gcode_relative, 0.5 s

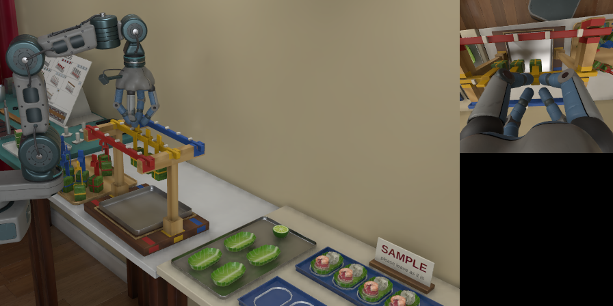R 497 -35 320, 0 0 -100, 43 90 0, 22, tips 0 -20 157, 20 0 157, 0 20 157, -21 0 157. Base. Camera 235 -1571 879, 31 87 -39, 95 -32 3

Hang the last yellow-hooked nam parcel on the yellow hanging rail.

G91 G1 X-45.4 Y47.1 Z57.8 A2.4 B-16.3 C-7.1 S23.4
M100 (index) 1.0 0.0 0.1
